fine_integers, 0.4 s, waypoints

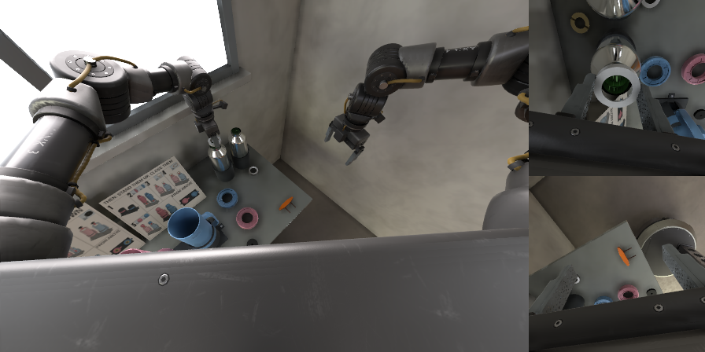R 498 -296 364, 0 0 -100, -91 -41 0, 110. L 638 180 293, 0 -1 -100, -89 -45 1, 53. Base. Camera 117 -4 874, 49 -3 -87, -6 -100 0
49818,-29587,36414,-26366,17060,38,11000,63794,17964,29278,26660,-16496,6,5276,0,0,0

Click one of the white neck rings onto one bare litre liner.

49814,-29618,36410,-26323,17034,-6,11000,63551,18482,26848,26595,-16687,110,6276,15,0,4
